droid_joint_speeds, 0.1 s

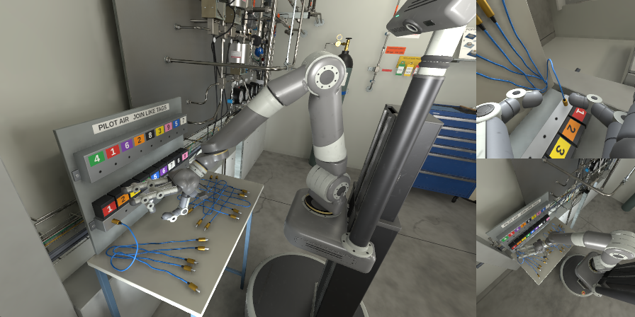R joints -50 14 -27 126 -73 -44 67, 522 376 881, 31 73 -61, 21 57 79, 39, tips 0 -32 158, 30 124 157, 0 30 160, -30 125 157. Torso joints 561. Camera 97 750 1353, 36 -82 -45, -90 -43 6

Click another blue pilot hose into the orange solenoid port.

[-0.34, -0.35, 0.15, 0.27, -0.14, 1.09, 0.70, 0.74, 0.000, 0.000, 0.000, 0.000, 0.000, 0.000, 0.000, 0.000, 0.000, 0.000, 0.000, 0.000, 0.000]
